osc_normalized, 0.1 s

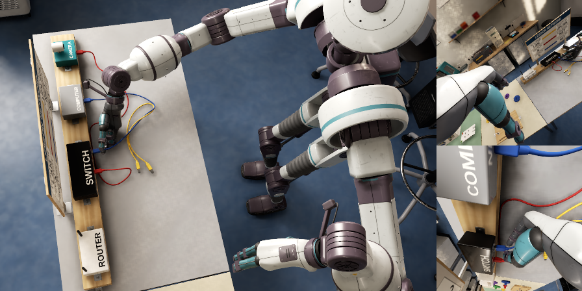R 788 23 50, 29 95 -8, -16 -3 -99, 6, tips 21 40 153, 24 77 155, 9 55 85. L 373 535 527, 0 0 -100, -100 0 0, 119, tips 21 14 152, 30 -130 154, 6 -130 154. Base. Camera 662 674 1711, -16 -35 -92, -98 13 12

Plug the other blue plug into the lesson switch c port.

[0.000, 0.000, 0.000, 0.000, 0.000, 0.000, 0.90, 0.000, 0.000, 0.000, 0.000, -0.008, 0.000, 0.000, -0.002, 0.023, 0.000, 0.000, 0.000, 0.000, 0.000, 0.000, -1.00, 0.000, 0.000, 0.000, 0.000, 0.000, 0.000, 0.000, 0.000, 0.000, 0.000, 0.000, 0.000]
